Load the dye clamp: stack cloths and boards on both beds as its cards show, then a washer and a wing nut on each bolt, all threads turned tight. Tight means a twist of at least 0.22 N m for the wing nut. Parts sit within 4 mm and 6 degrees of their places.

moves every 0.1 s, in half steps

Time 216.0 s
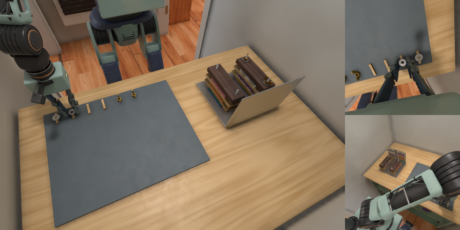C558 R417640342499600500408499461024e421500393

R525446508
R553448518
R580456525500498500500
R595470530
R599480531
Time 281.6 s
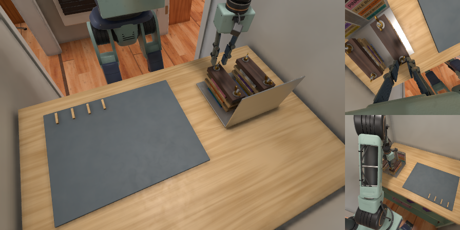C558 R548614383500600499403500478028e490486413

R499500502500412500500
R498500499500402500500
R500500500500402500500
R501502498499404502500
R500500500499404502500
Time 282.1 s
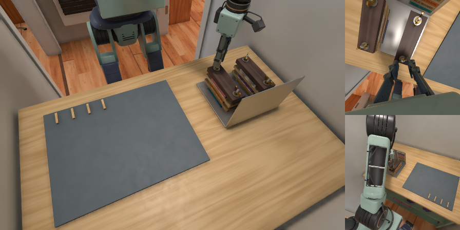C558 R548615383499600499459498409028e486488407

R502500501500402500500
R500500500502402501500e478516465
R500500500500404500500
R501500498500402500500
R500500500500402500500
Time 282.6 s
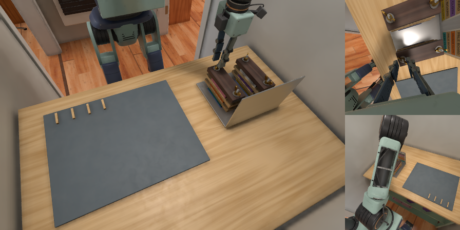C558 R548615383499600499549499413028e481492399

R500502500500402500500
R500500500500404500500
R500504500500426500500
R500512500500466500500
R500516500
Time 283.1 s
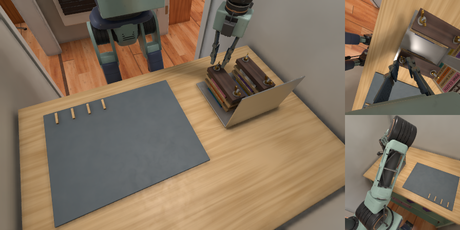C558 R548616383499600499590500457028e477496393

R500516500500500500500e501512490
R500514500
hold
hold
R499498502500500500481
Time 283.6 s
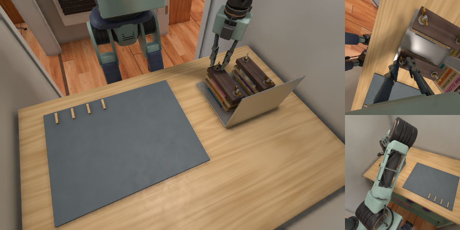C558 R548619383499600499590500457028e478498391

hold
R500500500
hold
hold
hold
R498500499500504500500
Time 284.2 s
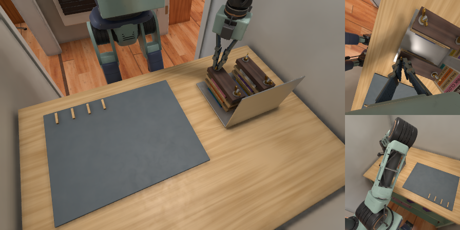C558 R548619383500600499590500457008e478498391

R498500499500526500500
R500500500500552500500
R500500500500562500500
R500500500500560500500
R500500500500536500497
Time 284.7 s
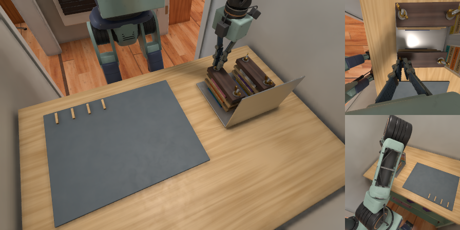C558 R548619383500600499564499423008e480495395

R500500500500512500500
hold
hold
hold
hold
R500500500500546500500
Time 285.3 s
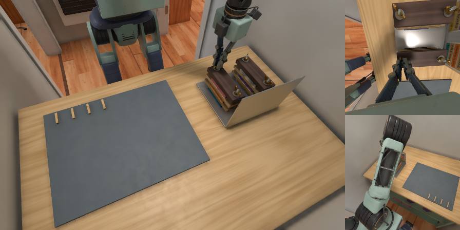C558 R548619383500600499556499417007e480495396

R499500502500590500500
R497500501499606502500
R497500501502600501500e520488523
R498500499500562500500
R499500502500522500500
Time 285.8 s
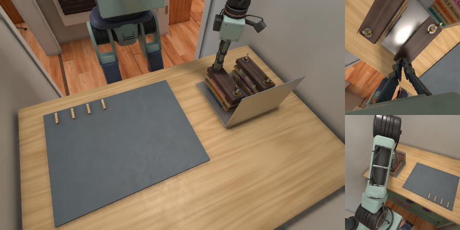C558 R548618383500600499483499402007e485491402

hold
hold
R500500500500528500500
R500500500500554500500
R499500502502562501500
